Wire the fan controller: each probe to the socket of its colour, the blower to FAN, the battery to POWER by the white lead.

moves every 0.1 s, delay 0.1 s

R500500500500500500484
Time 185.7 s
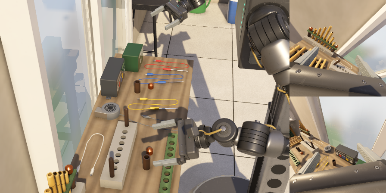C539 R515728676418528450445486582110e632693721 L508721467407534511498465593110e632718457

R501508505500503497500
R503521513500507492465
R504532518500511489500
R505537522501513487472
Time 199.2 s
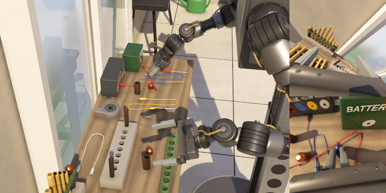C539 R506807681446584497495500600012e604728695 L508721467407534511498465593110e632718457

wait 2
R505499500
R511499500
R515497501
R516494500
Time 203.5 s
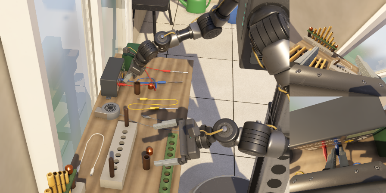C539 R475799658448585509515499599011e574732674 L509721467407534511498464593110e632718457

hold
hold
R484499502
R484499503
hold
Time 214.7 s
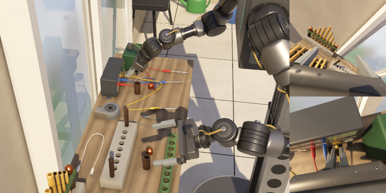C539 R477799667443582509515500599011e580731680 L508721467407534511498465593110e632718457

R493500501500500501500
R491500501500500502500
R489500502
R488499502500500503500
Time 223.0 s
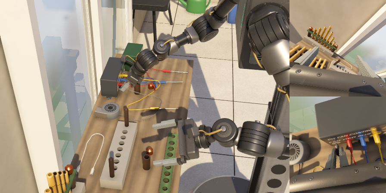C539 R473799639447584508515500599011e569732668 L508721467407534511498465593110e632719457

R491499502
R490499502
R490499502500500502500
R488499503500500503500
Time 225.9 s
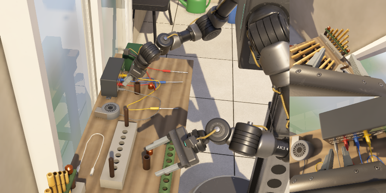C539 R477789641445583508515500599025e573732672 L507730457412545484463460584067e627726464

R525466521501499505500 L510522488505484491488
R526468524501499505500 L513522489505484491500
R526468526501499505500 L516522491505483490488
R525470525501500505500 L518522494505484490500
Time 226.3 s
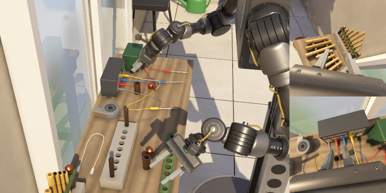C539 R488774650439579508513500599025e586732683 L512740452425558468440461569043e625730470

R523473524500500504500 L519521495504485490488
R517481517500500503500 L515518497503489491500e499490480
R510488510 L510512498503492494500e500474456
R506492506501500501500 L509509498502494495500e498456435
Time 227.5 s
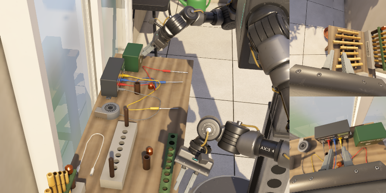C539 R498761662434574509513500599025e601729692 L531757452464581454408478533023e618708439

L510506502501495496500
hold
hold
hold
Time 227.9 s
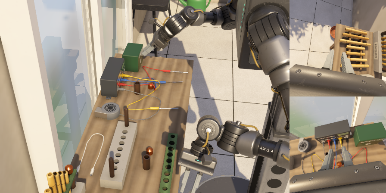C539 R498761662434574509513500599025e601729692 L535759453472584453405483526023e618711442

B501500496
B505500486
B510500472
R499501501 L497500501 B515499458
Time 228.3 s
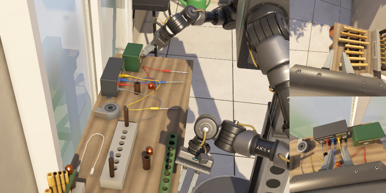C539 R500761665434574511516500599025e602729693 L531759455470584454406483529023e615711442

B519499447
R499502502 B523499440
B525499434
R501500501 L500500501 B526498428
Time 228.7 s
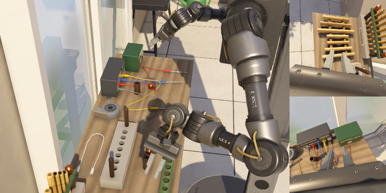C539 R508761686437574521532500595025e613729696 L503759473463584460412483544023e587711446

B526498426
B527498427
B525498433
B523499440
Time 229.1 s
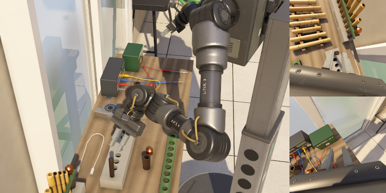C539 R525761710443574535552500585025e629729696 L472759505455584469424483563023e548711459

B519499449
B515499458
R501499498 B511499470
R500499498 L502500498 B506500485
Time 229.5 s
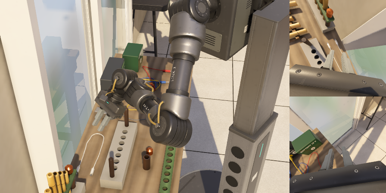C539 R538762724449574543564500577025e641729695 L456759529451584475434483573023e522711474

L501500497
hold
hold
hold
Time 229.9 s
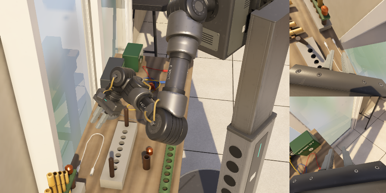C539 R540761725449574544565500576025e642729694 L455759531451584476435483574023e518711476

hold
hold
R499500500
hold
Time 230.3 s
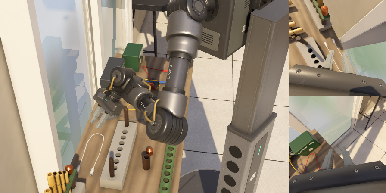C539 R540762725450574544565500576025e642729694 L454759531451584476435483574023e518711476

hold
hold
L498510497499493499500
L496521493498486497500
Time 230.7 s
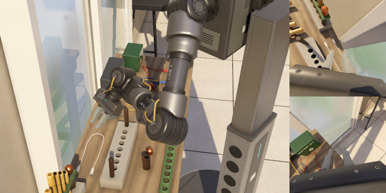C539 R539761725449574544565500576025e642729694 L455760531451584476435483574023e518711476

L495527492497483496500
L495528492497482496500
L496527492497482497500
L497526492498483497500
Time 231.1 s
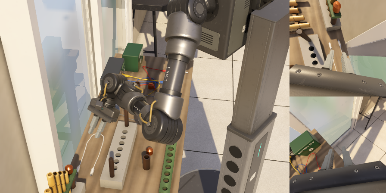C539 R539761725450574544565500576025e642729694 L452771527464585462417490555023e515718483

L497526493498483496500
L498527494498482496500
L499527495497482497500
L499527495497483497500
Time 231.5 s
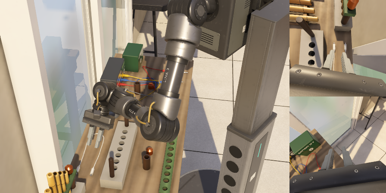C539 R539761725449574544565500576025e642729694 L451782524479585451406496533023e514725492

L499527495498487497500
L500525496499491498500
L500516498
hold
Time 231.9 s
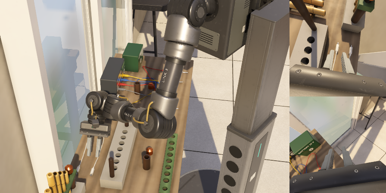C539 R539761725450574544565500576025e642729694 L451794522492584446401500516023e512731501

hold
hold
L499511494500499500500
L498521489
L498525486
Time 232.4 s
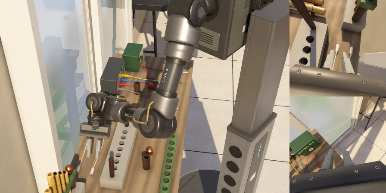C539 R539761725449574544565500576025e642729694 L451796521491584446401500515023e512731503

L498523487
L499518489
L500511493
L500505496
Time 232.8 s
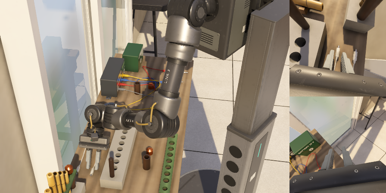C539 R539761725450574544565500576025e642729694 L450805516492584446401500515023e515734505

hold
hold
L500500500500500500477
hold
hold
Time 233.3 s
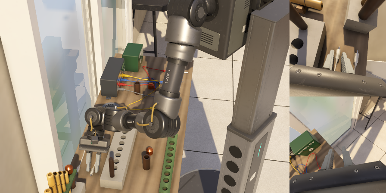C539 R539761725449574544565500576025e642729694 L450807515492584446401500515023e516734506

hold
hold
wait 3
L500486506501501501500
L500471513503503502500
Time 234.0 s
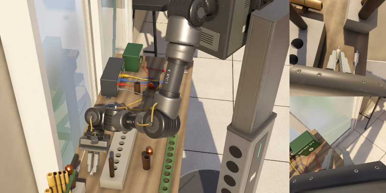C539 R539761725449574544565500576025e642729694 L450807515492584446401500515011e516734506

L500460520505506502500
L500456526506508503500
L500455533506511503500e495491488
L500457538506514503500e490491490
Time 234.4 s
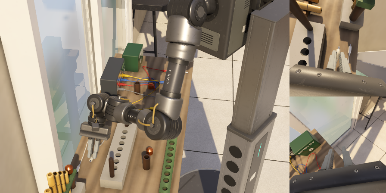C539 R539761725449574544565500576025e642729694 L450791523484587453403495522011e517731500

L500461542505516504500e488493494
L501465545505517504500e486496499
L501468548505518504500
L502472549505518504500
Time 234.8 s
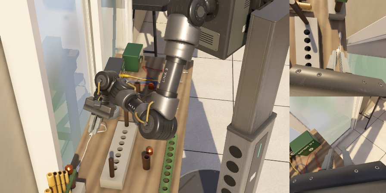C539 R539761725450574544565500576025e642729694 L450773543468589466412486546011e509728498

L503474550505518504500
L504476550504518505500
L505479548504518506500
L505481545503518506500
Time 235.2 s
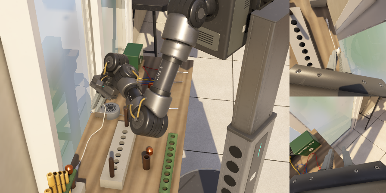C539 R539761725450574544565500576025e642729694 L451763561457588480426478563011e504728502

L507483544503518506500
L507484543503518507500
L509486542503518507500
L511487543502518507500
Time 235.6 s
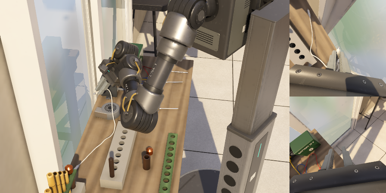C539 R539761725450574544565500576025e642729694 L453755580445583496447469579011e495727507

L514488543502518507500
L517488542503518506500
L523488543503518506500
L529489545503518506500
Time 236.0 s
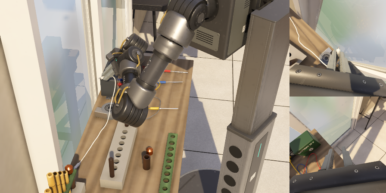C539 R539761725450574544565500576025e642729694 L459750598438577513473463589011e488727516

L534490545504518505500
L538491545504518505500
L541492542503517505500
L543493540503517505500
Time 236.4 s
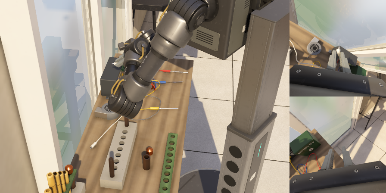C539 R539761725450574544565500576025e642729694 L474745619437569536504456590011e483730535

L544494538503517504500
L544494536503516504500
L537495531503513503500
L529496525502509503500
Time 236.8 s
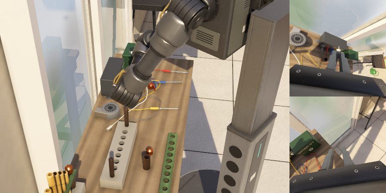C539 R539761725450574544565500576025e642729694 L490743633443564551525454585011e484731548

L516498514501505501500
L506499504
hold
hold
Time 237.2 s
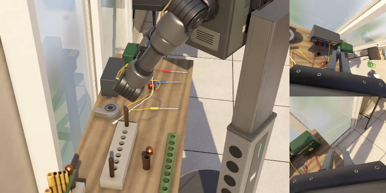C539 R539761725449574544565500576025e642729694 L498742640446561557533453582011e486732556

hold
hold
hold
hold
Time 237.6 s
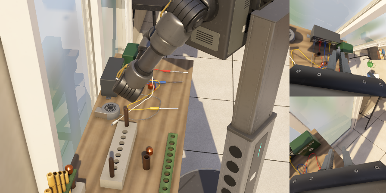C539 R539761725450574544565500576025e642729694 L498742640446561557533453582011e486732556

hold
L513501507500501498500
L527502515499503496500
L538506523498504493500
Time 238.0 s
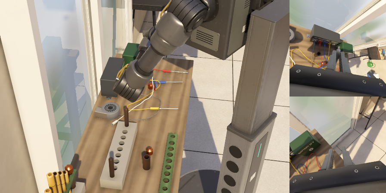C539 R539761725450574544565500576025e642729694 L500742641447562558533452581011e487732557

L543511529497505491500
L539519532497504491500
L530528534496502493500
L515536533495498496500
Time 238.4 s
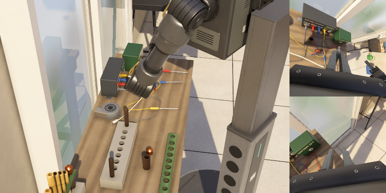C539 R540761725449574544565500576025e642729694 L516747653458570558533452581011e498736568

L502542531494496499500
L490545527493494501500
L482545523492494502500
L475544519493494501500
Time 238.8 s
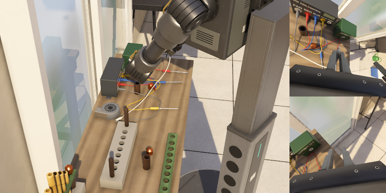C539 R539761725450574544565500576025e642729694 L518766667455575548526460588011e494726588

L469541517494494501500
L464538513495495500500
L461536511495496500500
L457533508496497500500
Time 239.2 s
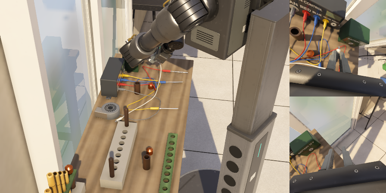C539 R539761725450574544565500576025e642729694 L506781673451578538520467592011e490718597

L456530506496497500500
L459525504497497499500
L465520503498498499500
L474515502498499500500
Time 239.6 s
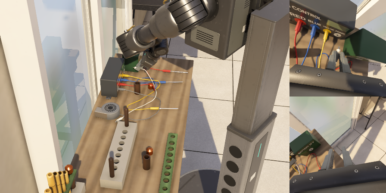C539 R539761725450574544565500576025e642729694 L488794676449580531515473595011e487712601

L483510501
L493504500
hold
hold
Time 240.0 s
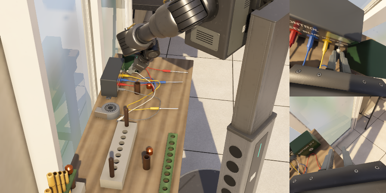C539 R539761725450574544565500576025e642729694 L480799677449581529514474596011e487711603

L500500500
hold
hold
L499501500
L497501500
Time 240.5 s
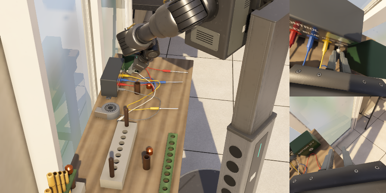C539 R539761725450574544565500576025e642729694 L480799677449581529515474596011e487711603

L496501500
L494500501
L494500501
L493499501
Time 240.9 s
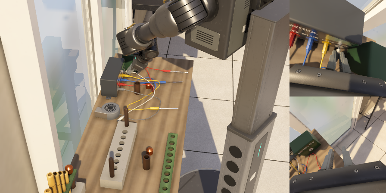C539 R539761725449574544565500576025e642729694 L479799677449581529515474596011e486711603

L491500501
L489500502501499502500
L487500502501499503500
L485500502
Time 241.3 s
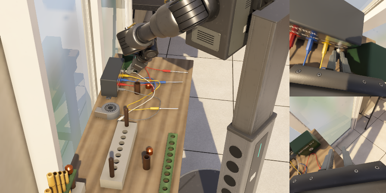C539 R540761725449574544565500576025e642729694 L478799677449581530514474596011e486711603

L485500503501500503500
L483500503
L484500503501499503500
hold
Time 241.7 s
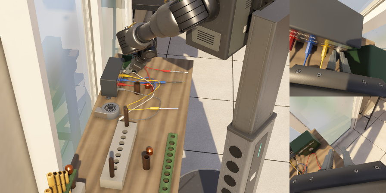C539 R540761725449574544565500576025e642729694 L476799677449580530516474595011e486710603

hold
L491500502500499502500
L495500501500499501500
L500500500500499500500
L503501500
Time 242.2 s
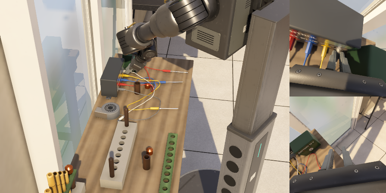C539 R540761725449574544565500576025e642729694 L476799677449581529515475596011e486711603

L504501499500500499500
hold
hold
L502501500500500499514
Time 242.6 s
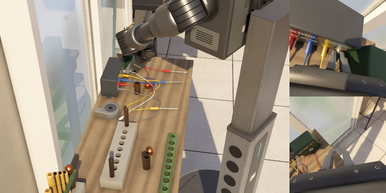C539 R539761725449574544565500576025e642729694 L476799677449581529514474596011e486711603

L501499499
L506488495500499499500
L511474489501498499509
L511468480504493498500
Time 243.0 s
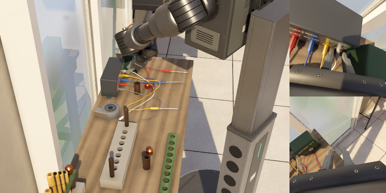C539 R539761725449574544565500576025e642729694 L478796676449581529513474596025e485711602

L509469473507488498500
L506476469508484498500
L502484466508483497500
L500491460507482497500
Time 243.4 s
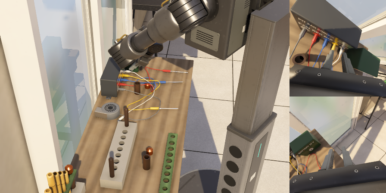C539 R539761725449574544565500576025e642729694 L482784665447580528495464593024e480716589

L498494453505481497500
L497497446502481497500
L496499444499481497500
L497500462498488499500e515517466
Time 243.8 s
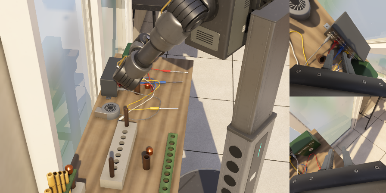C539 R539761725449574544565500576025e642729694 L482782645445581518470460586024e485729570

L499500485499495500500e499503484
L499500498e491496494
Le491496497
L500501500
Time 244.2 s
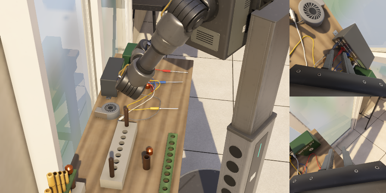C539 R539761725449574544565500576025e642729694 L481782638444582513463461584024e488732560

L499501488500496499497e495499490
L497503465499489498500e500503473
L497505458498487498500e502504469
L499503475e497500483
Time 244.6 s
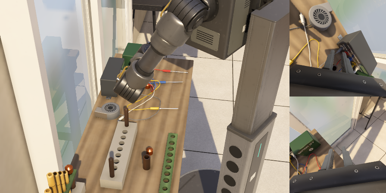C539 R539761725449574544565500576025e642729694 L480783629445583506454463581021e487732555

L499501493e492495496
L499500501500500500500e490494502
Le490493503
L500500499e491494504
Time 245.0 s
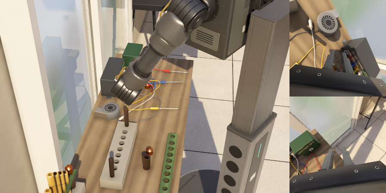C539 R539762725450574544565500576025e642729694 L480783626445583504451464579021e483730551

L499505483497494498500e499499494
L496511463494488496500
L495516452491485495500
L494518453490485495500
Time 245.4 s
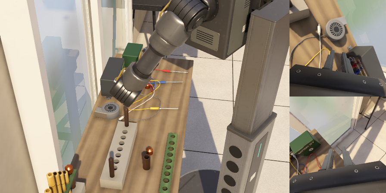C539 R539761725449574544565500576025e642729694 L479786616449585493441471575021e484731547

L495518458490486495500e513507481
L495517464492489496500
L497511477495494498500
L499504491
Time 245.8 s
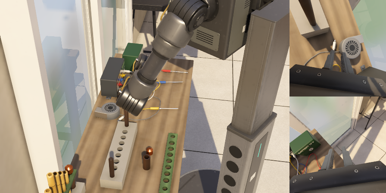C539 R539761725450574544565500576025e642729694 L477794598458587473426485566021e491734537

hold
hold
hold
hold
L497511497497497498496
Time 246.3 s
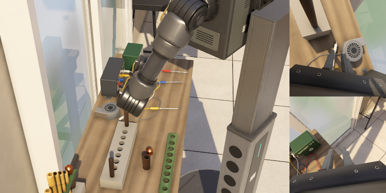C539 R539761725449574544565500576025e642729694 L477794598458586473426485566021e490734537

L495522494495495496500
L494525492495496496500
L494522492497498497500
L494516493
